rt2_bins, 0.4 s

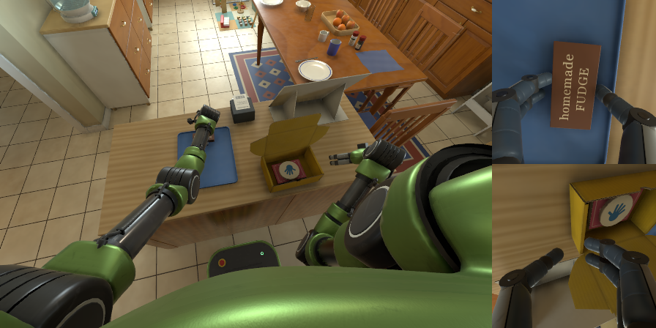R 401 -461 969, 45 30 -84, -11 95 28, 27, tips 0 -23 145, 12 22 146, -12 22 146. L 730 79 843, 1 28 -96, 100 -8 -1, 58, tips 0 35 146, 12 -35 147, -12 -46 146. Base. Head -12 61. Camera 96 -15 1641, 47 -10 -88, -20 -98 0

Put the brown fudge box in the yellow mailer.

0 128 128 128 128 128 128 200 128 128 128 128 128 128 128 128 128 128 128 128 128 128 128 177 128 114 123 128 140 125 128 142 127 128 128 128 128 128
